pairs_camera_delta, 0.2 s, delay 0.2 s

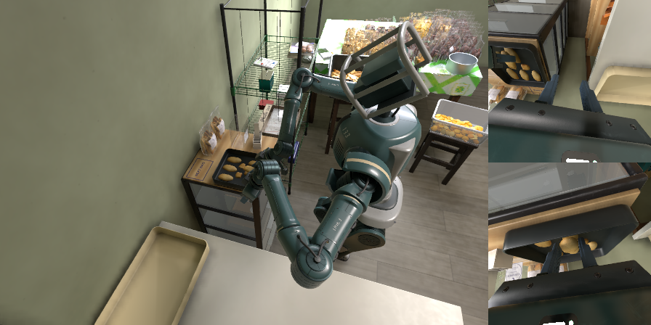R 42 31 1245, -55 39 74, -31 72 -62, 33. L 11 121 1004, -28 47 83, -50 67 -55, 42. Base. Camera 1874, -8 -67 -74

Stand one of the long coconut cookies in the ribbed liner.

R: position x=-2 y=-14 z=-15 grip=-2 | L: position x=+0 y=+0 z=+0 | base forward=+0 left=+0 turn_left=+0.0
